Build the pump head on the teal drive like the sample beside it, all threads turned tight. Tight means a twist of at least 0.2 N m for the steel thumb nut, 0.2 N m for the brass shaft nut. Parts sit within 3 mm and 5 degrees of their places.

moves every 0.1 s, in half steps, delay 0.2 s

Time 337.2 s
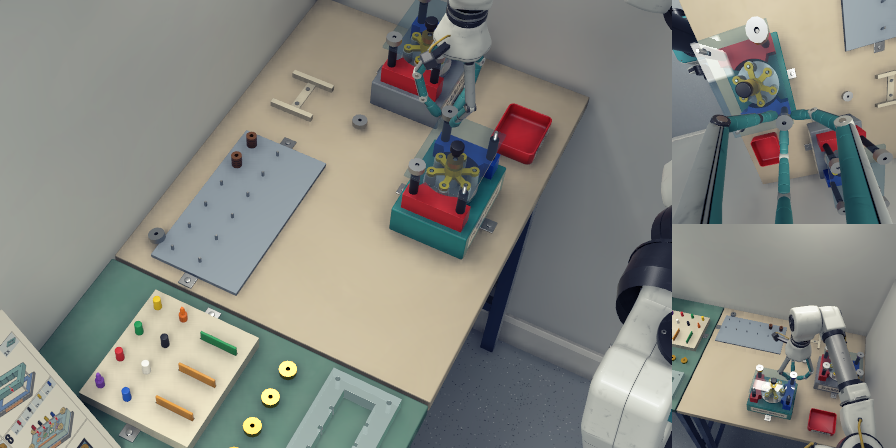C552 R557821551500600500470500595024t500482700i516509700m483510700e644766555

R503496496502642499500t500504499i494497498m505495498
R501498497502644499500t500511496i486492494m513491494
R501498497501646502500t500512496i484492494m514490494
R501498497501646502500t500511496i486493495m512492495e508498498
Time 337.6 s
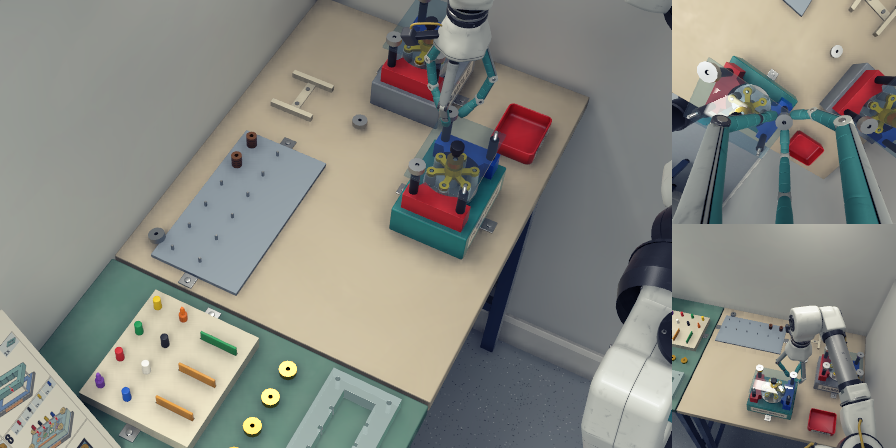C552 R557822551500600500547500588023t500483700i516508700m485510700e644766555

R501496497501646502500t500513496i483491494m515490494
R501496497500644500500
R501496497500644500500t500515495i481490493m517489493
R501496497500644500500t500514495e504494498
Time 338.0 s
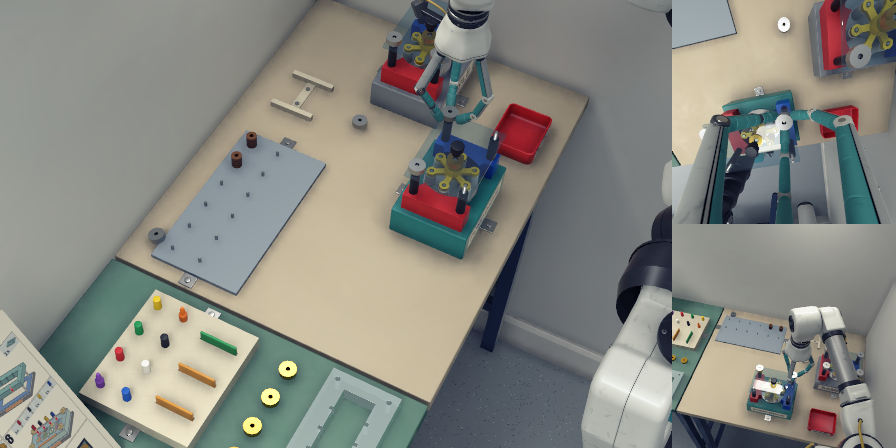C552 R557822551500600500596500527021t500483699i515508699m486510699e645765555

R501496497500646500500i482490493m516489493
R501496497500646500500i483490493
R501496497500646500500
R501498497500644500500t500515495i481489493m518488493
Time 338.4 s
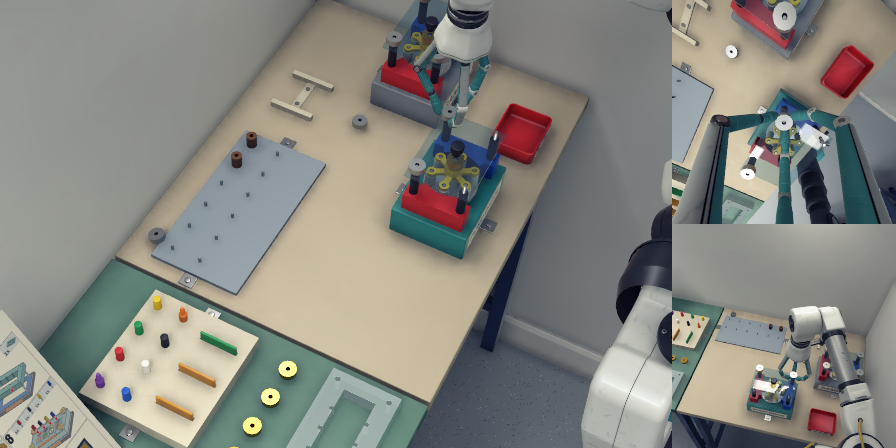C552 R557822551500600500586500449020t500484699i514508699m486510699e645765555

R503496496500644500500e502500499
R503496496500644500500
R502496495500644500500
R500498496500646500500e502498499
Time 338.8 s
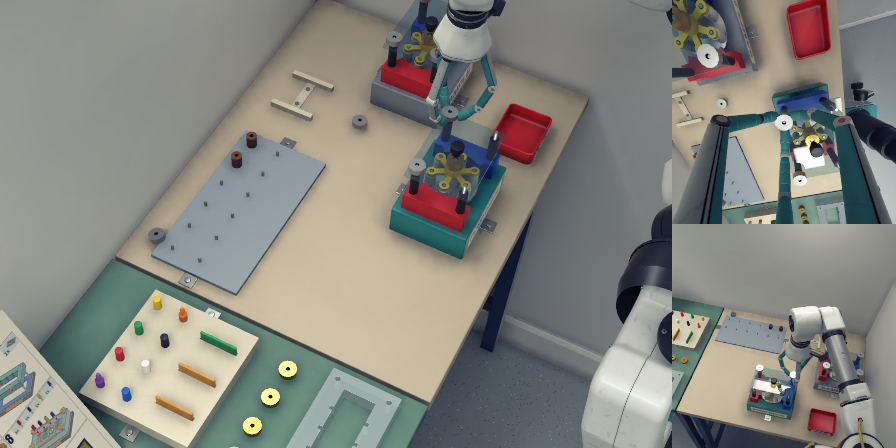C552 R557822551500600500522500402020t500484699i514508699m486510699e645765555

R500498496500646500500t500514496i483489493m516488493
R501496497500646500500
R501496497500644500500t500513496i484490494m515488494e502498499
R503498496500636500500i485490494
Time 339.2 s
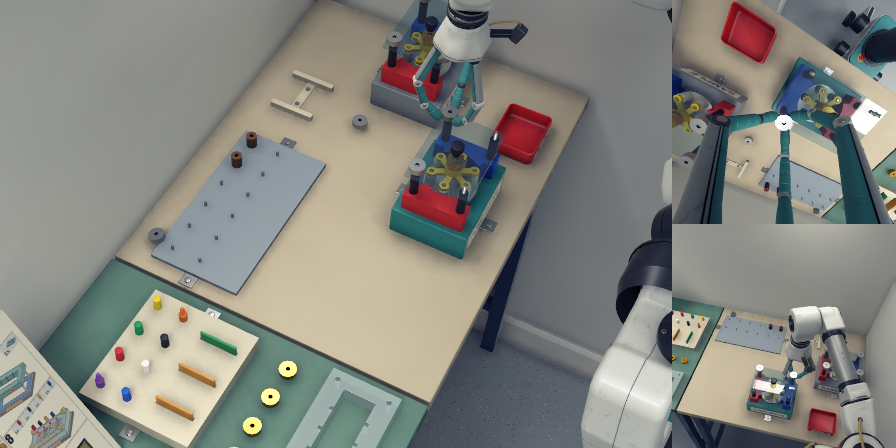C552 R557822551500600500444500417020t500484699i514508699m486510699e645764555

R503498496500600500500t500512496m514489494
Ri485491494
hold
hold
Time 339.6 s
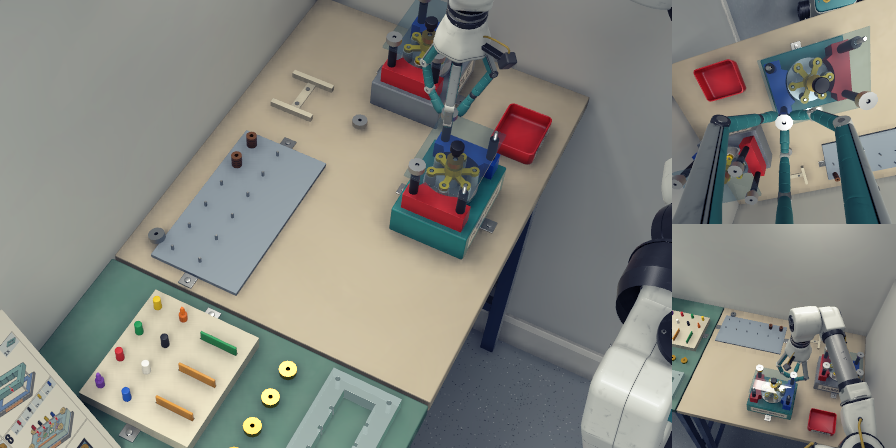C552 R557822551500600500403500477020t500484699i515508699m486510699e645763555

R500496496500502500500t500513496i484490494m515489494
hold
hold
R502496495500494500500t500507498i492495497m508494497
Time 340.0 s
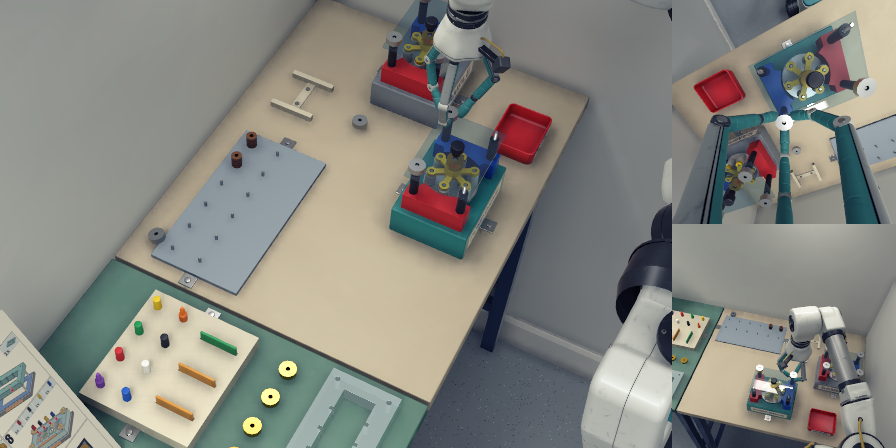C552 R557822551500600500401500486020t500484699i515508699m486510699e645763555

R502496495500482500500t500501500i500500501m500500501
R503498496500444500500t500499500i501500500m499500500e506500499
R501498497500402500500t500498500i502500500m499501500
R501498497500372500500i502500499m499501499
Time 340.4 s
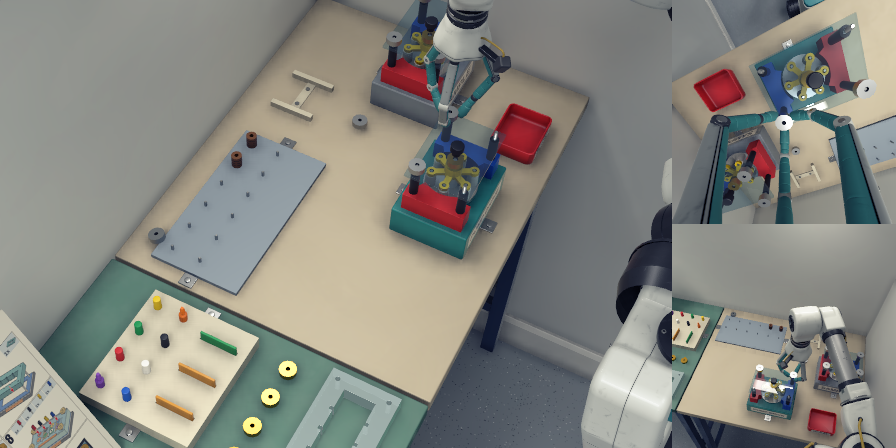C552 R557822551500600500401500483022t500483699i515509699m485510700e645763555

R499496498500358500500t500497500i502501500m498501500
R501496497500352500500t500495500i505503500m496502500e504502500
R501498497500350500500t500495500m496502500
R500496496501350502500i503502500m497501500
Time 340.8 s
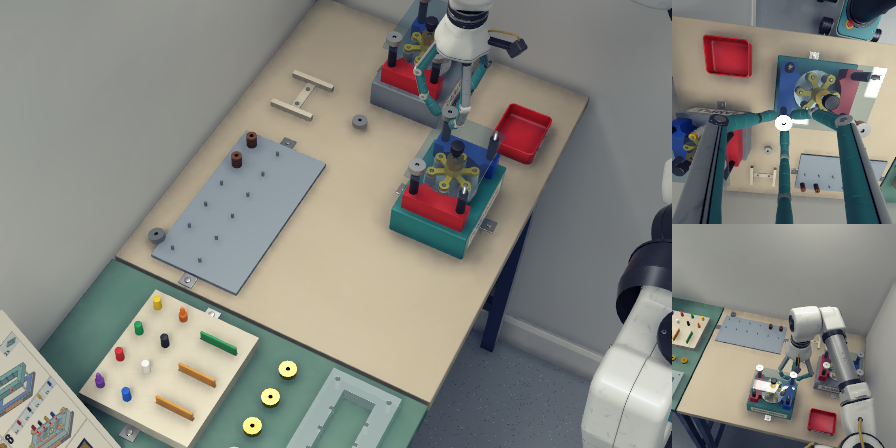C552 R557822551500600500429500430027t500480699i517509699m483511699e645764555

R500498496501350502500
R501498497500350500500
R501498497502350499500e504502500
R501498497502350499500
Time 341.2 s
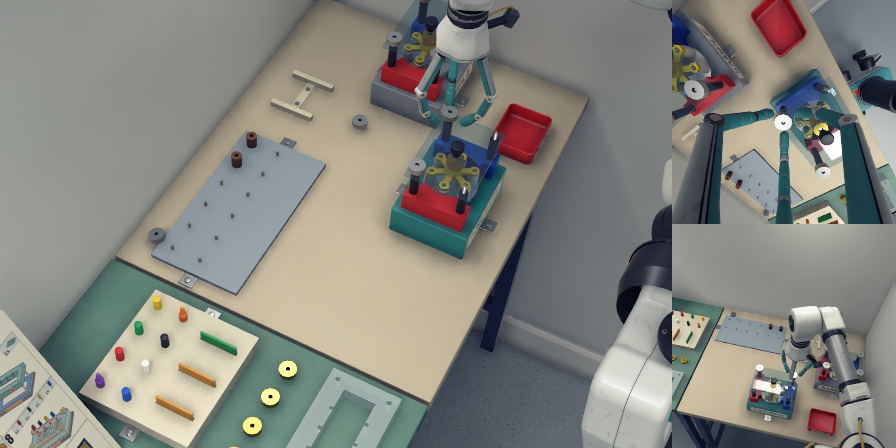C552 R557822551500600500494500400036t500475699i521512699m479513699e645764555

R501496497501350502500
R501498497500350500500
R501498497500352500500
R501496497500352500500e504504500
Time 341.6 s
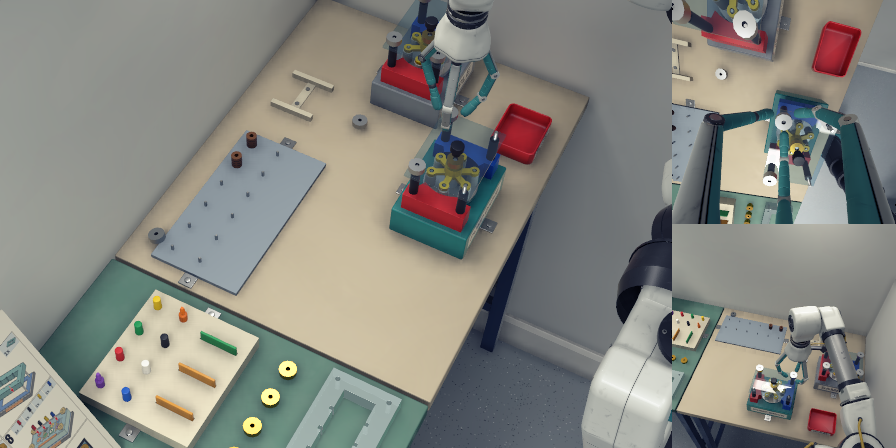C552 R557822551500600500578500437036t500475699i521512699m479513699e644764555

R500496496500350500500
R501496497500350500500
R501498497500350500500
R501498497500350500500e504504500
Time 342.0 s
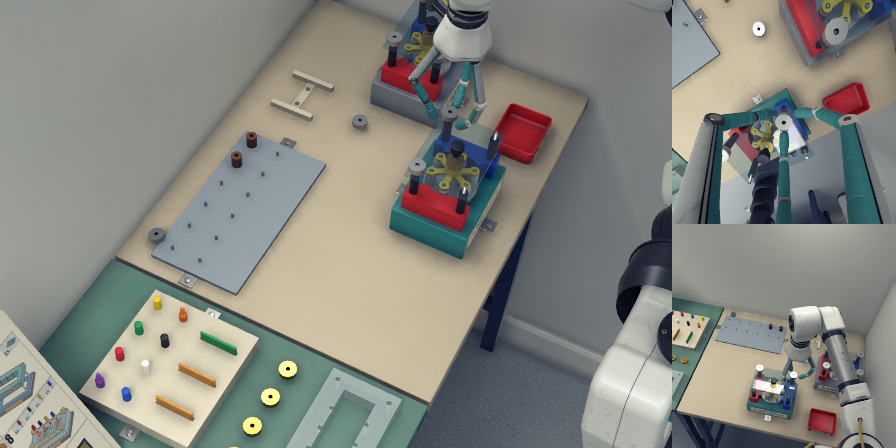C552 R557822551500600500599500515036t500475699i521512699m479513699e644765555

R501498497500350500500
R501496497500350500500
R501498497500350500500
R501498497500350500500
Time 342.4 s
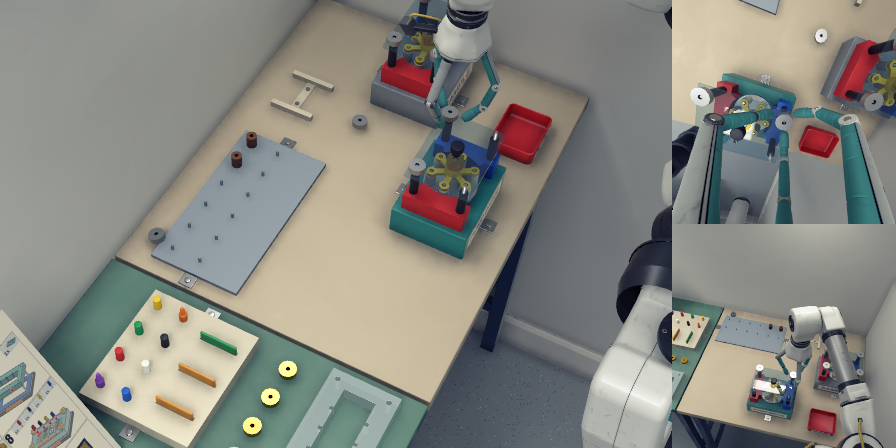C552 R557822551500600500555500584036t500475699i521512699m479513699e644766555

R501498497500358500500e502504499
R500496496500398500500
R500496496500442500500
hold
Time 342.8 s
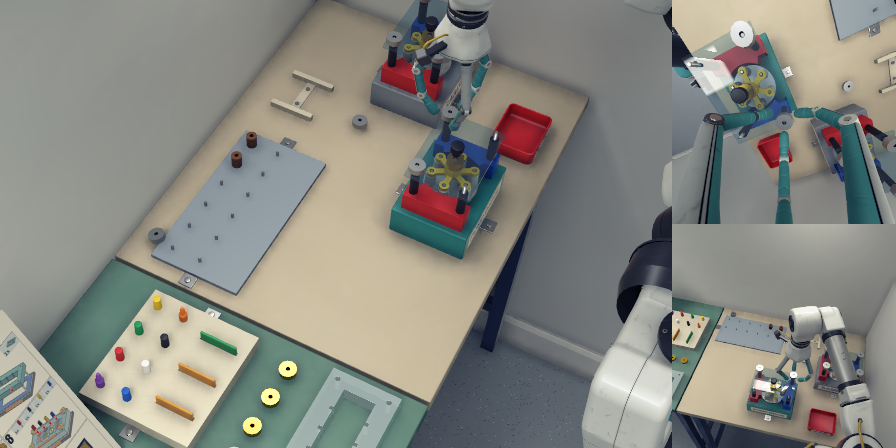C552 R557822551500600500475500597036t500475699i521512699m479513699e644767555

hold
hold
hold
R501498497500506500500t500504500i496498500m504497500
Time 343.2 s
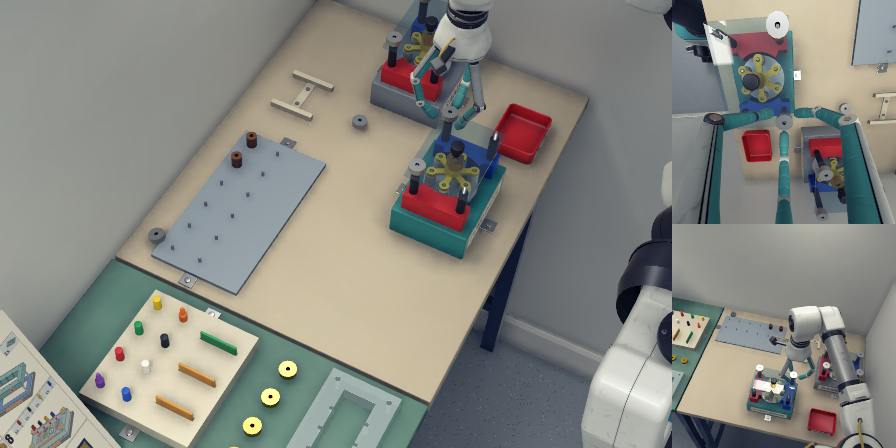C552 R557822551500600500452500588036t500475699i521512699m479513699e644766555

R501498497500512500500
R501498497500522500500t500504500i496498500m504497500
R501498497500536500500t500504500i496498500m504498500
R501498497500568500500t500502500i497498499m503498499
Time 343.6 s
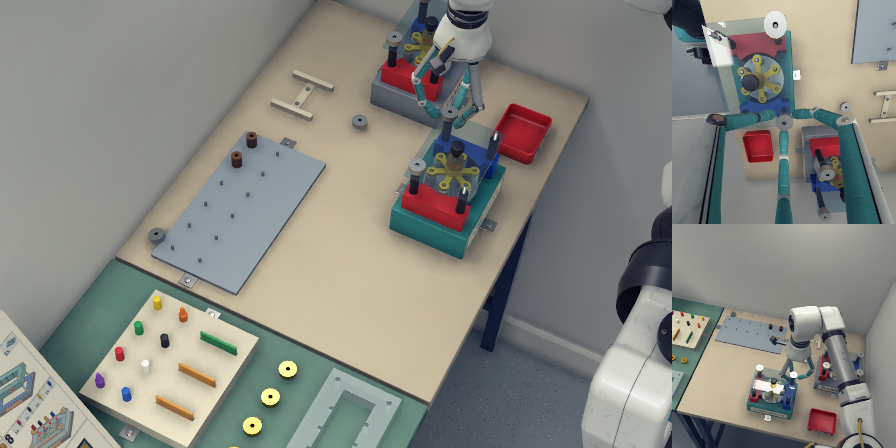C552 R557822551500600500453500589029t500479699i519510699m482510699e644766555

R501498497500604500500t500507498i489494496m511494496
R501496497500628500500t500513495i481490492m518489492e508496498
R500496496500640500500t500517493i476487490m523485490
R500496496500644500500t500516494i477488491m521485491
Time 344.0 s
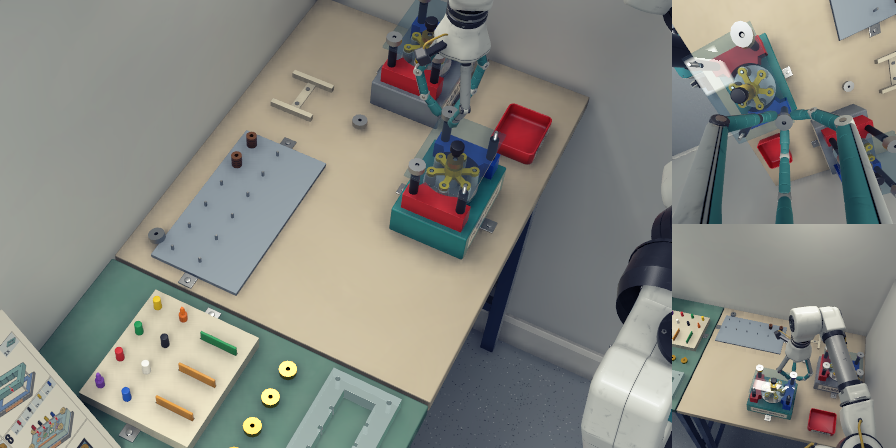C552 R557822551500600500494500600021t500483699i515508699m486510699e644767555

R500496496502646499500t500510497i485492495m513489495
R500496496502646499500
R500496496502648499500e506498499
R500496496501648502500
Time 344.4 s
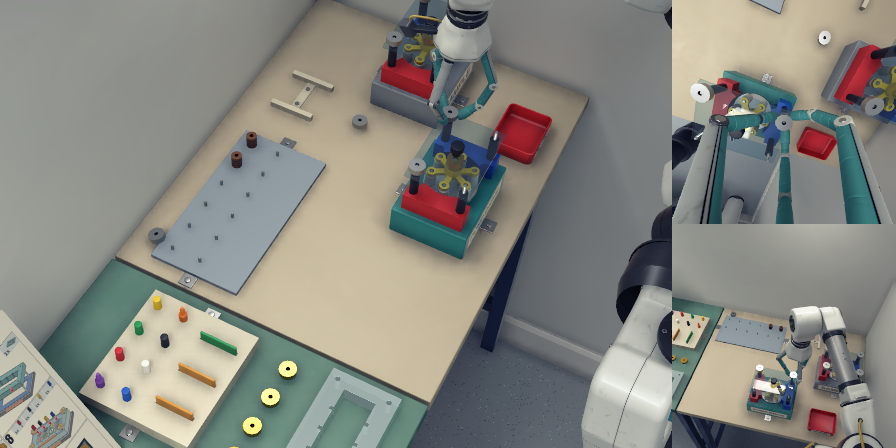C552 R557822551500600500567500574020t500483698i515508699m487510699e644766555

R501496497501648502500
R501496497500646500500e506498499
R501496497500646500500
R500496496500646500500
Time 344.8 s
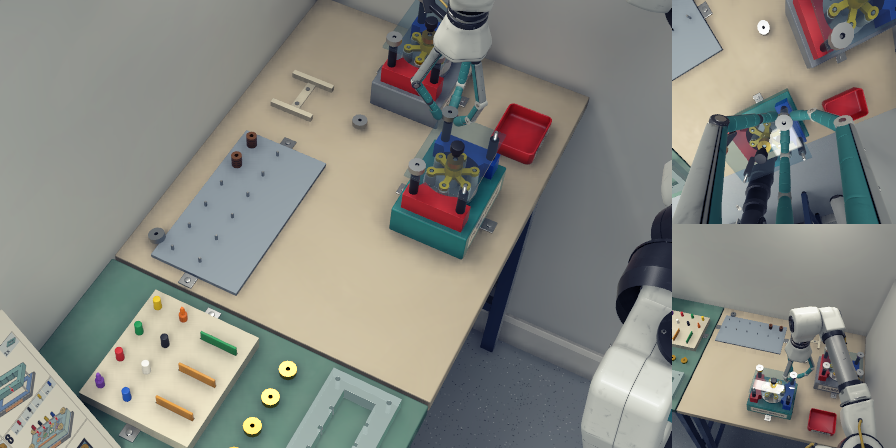C552 R557822551500600500600500501020t500483698i515508699m487510699e644766555

R500496496500646500500
R501496497500648500500e504496498
R501496497500648500500
R501496497500648500500
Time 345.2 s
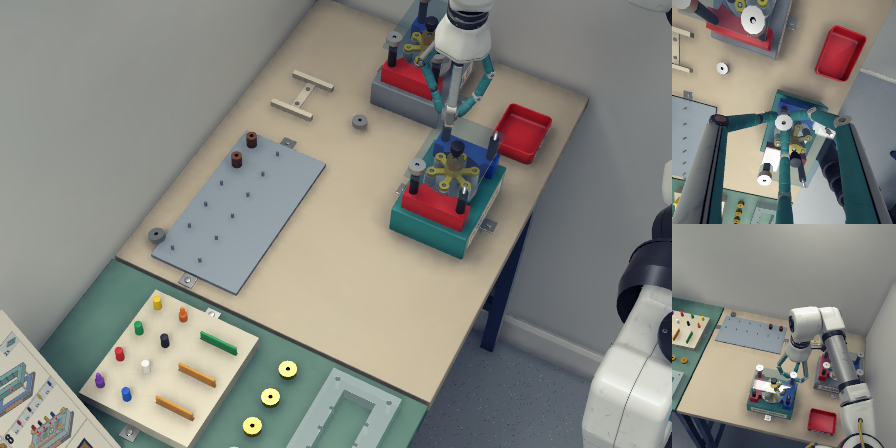C552 R557822551500600500576500435020t500483698i515508699m487509699e644765555

R501496497500646500500
R501496497500646500500t500510497m513488494e504496498
R501496497500646500500
R501496497500646500500
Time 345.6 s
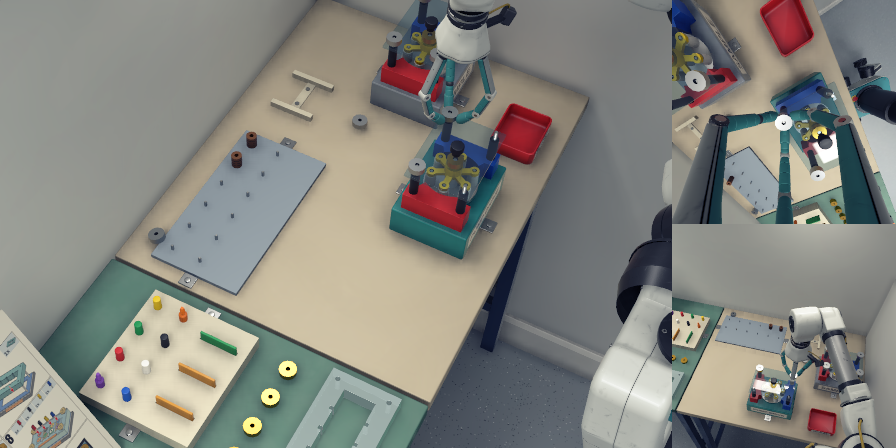C552 R557822551500600500494500400020t500483698i515508699m486509699e645765555

R501496497500648500500
R503496496500648500500e506498499
R503496496500640500500
R503496496500600500500
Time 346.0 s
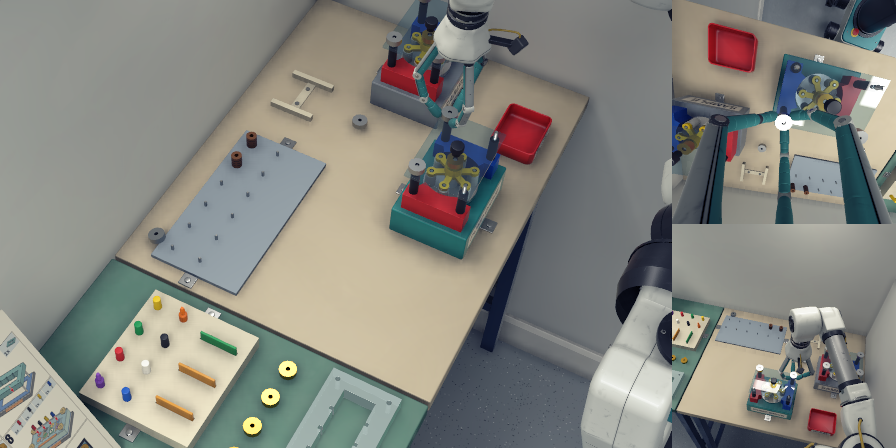C552 R557822551500600500430500429020t500483698i515508699m486509699e645764555

R503496496500556500500t500512496i483490493m516487493
Rt500514496i481489492m519485492
Rt500516495i479487491m521484490
R503496496500502500500
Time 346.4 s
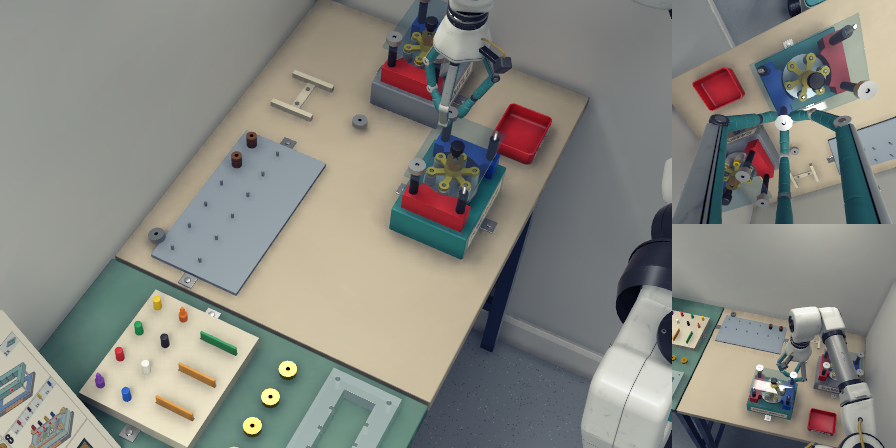C552 R557822551500600500401500485020t500483698i514508699m486509699e645763555

Rt500515495
hold
R503496496500496500500t500508498i489493496m511492496
R503496496500490500500t500501500i500500501m500500501
R503496496500482500500t500499500i501500500m499500500
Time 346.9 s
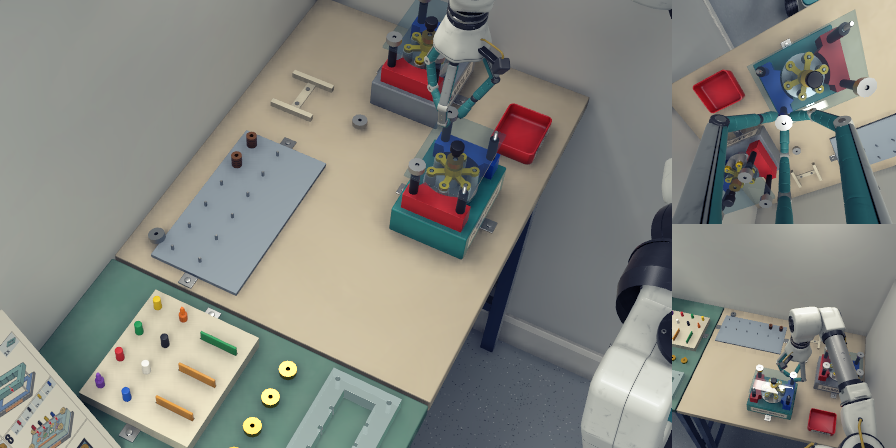C552 R557822551500600500401500487020t500483698i514508699m486509699e645763555

R501496497500474500500t500498500i501500500m499501500
R501498497500448500500t500498500i502500499m499500499
R501498497502410499500t500497500i502500500m498501500
R501498497502376499500t500499500i502501500m498501500e500502500
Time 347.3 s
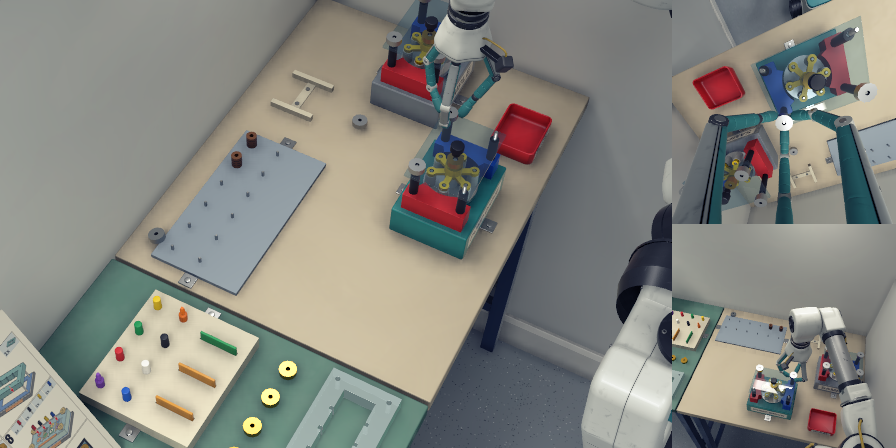C552 R557822551499600500402499479024t500482698i516510699m484510699e645763555

R500498496502356499500t500499500i502501500m498501500
R500496496500348500500t500498500i502502500m498501500
R500498496500344500500t500498501i502501500m498501500
R501498497500344500500t500498501m498500500e504504500
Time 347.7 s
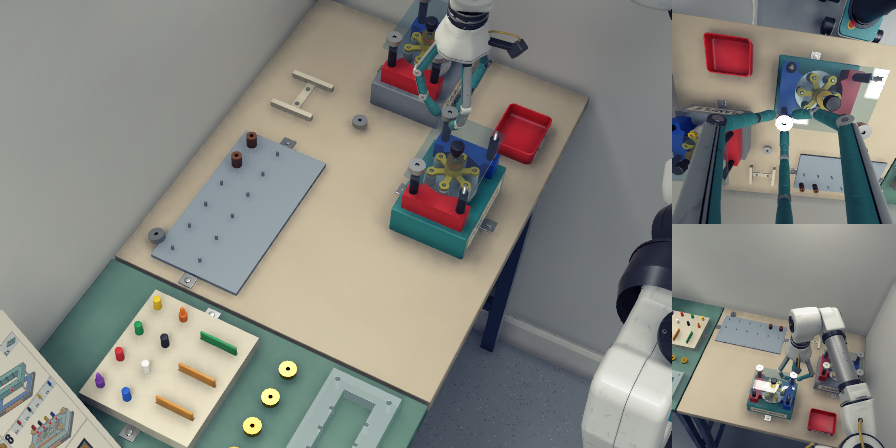C552 R557822551500600500423500436028t500480698i518510699m482511699e645764555

R501498497500344500500
R501496497502346499500t500499500m499500500
R501496497502344499500i501501500
R501498497500344500500e504504500
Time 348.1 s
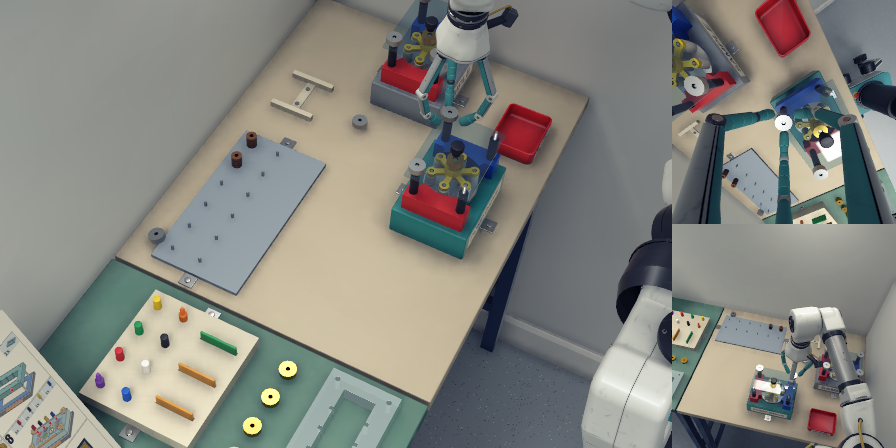C552 R557822551500600500510500400033t500477699i520511699m480512699e645764555

R501498497500344500500
R501496497500346500500
R500496496500346500500
R500496496500344500500e507506501
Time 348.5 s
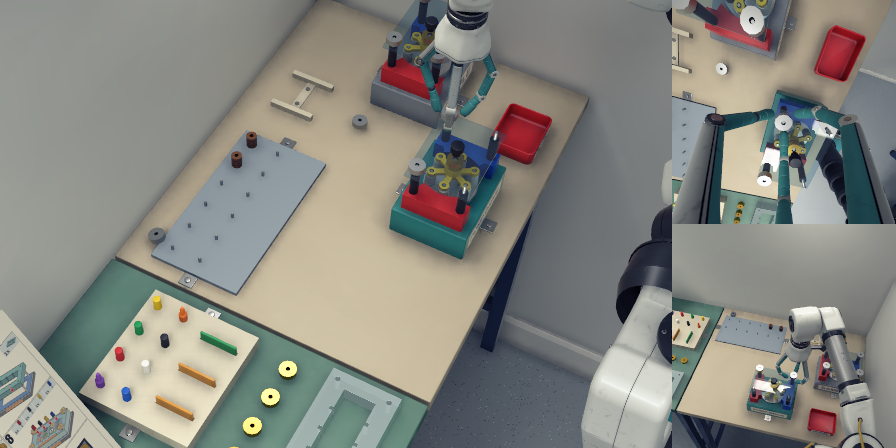C552 R557822551500600500583500443035t500476699i521512699m480512699e644765555

R501498497500344500500
R501498497500344500500
R501498497500344500500
R501498497500344500500e504506500
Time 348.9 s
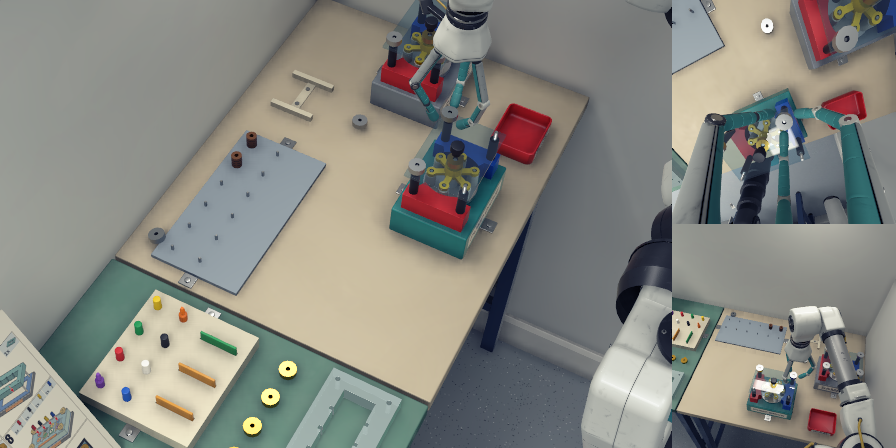C552 R557822551500600500596500527035t500476699i521512699m480512699e644765555

R501496497500346500500
R501496497500372500500
R501496497500418500500
R501498497500460500500
